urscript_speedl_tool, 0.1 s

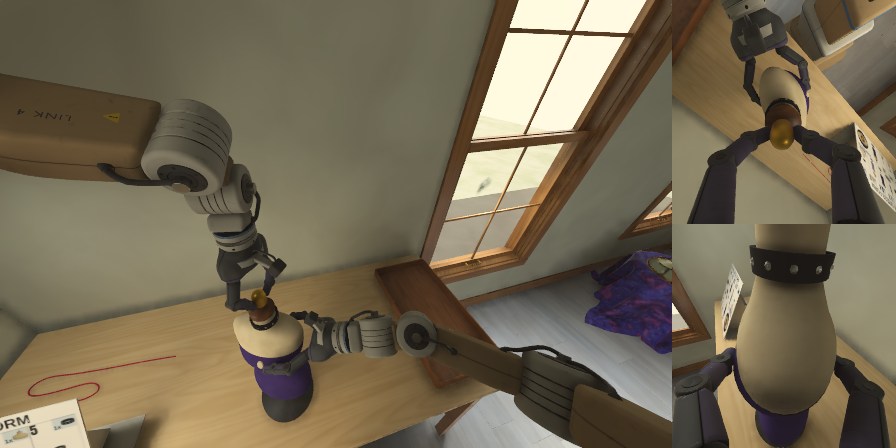R -129 524 268, -90 40 16, 18 0 98, 98, tips 0 -61 146, 0 53 147. L -152 371 272, 0 100 1, -46 1 -89, 19, tips 0 16 145, 0 -20 146. Base. Camera 843, 0 58 81, 100 0 0

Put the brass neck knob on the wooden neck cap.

speedl(in_tool([0.000, 0.000, 0.000, 0.00, 0.00, 0.00]), a=5) # right
rq_move(88) # right
set_thumb([0.000, 0.000, 0.000]) # right
set_index([0.000, 0.000, 0.000]) # right
speedl(in_tool([-0.002, -0.002, 0.024, 0.00, 0.00, 0.00]), a=5) # left
rq_move(246) # left
set_thumb([0.000, 0.000, 0.000]) # left
set_index([0.000, 0.000, 0.000]) # left
set_base([0.000, 0.000, 0.00])
